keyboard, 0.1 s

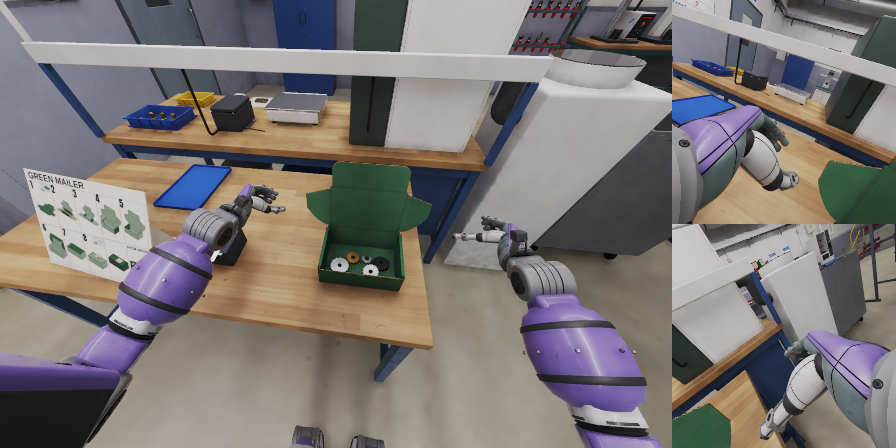R 366 448 401, -44 50 75, 86 0 50, 96, tips 15 -12 123, 21 106 124, 4 106 125, -12 107 122. L -168 423 479, 65 59 47, 50 13 -85, 42, tips 15 -18 124, 21 -75 125, 4 -75 126, -13 -76 122. Base. Head 7 47. Camera 626, 0 73 68, 100 0 0

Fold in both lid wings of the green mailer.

L> a7 f7 s1 k1 q3 l2
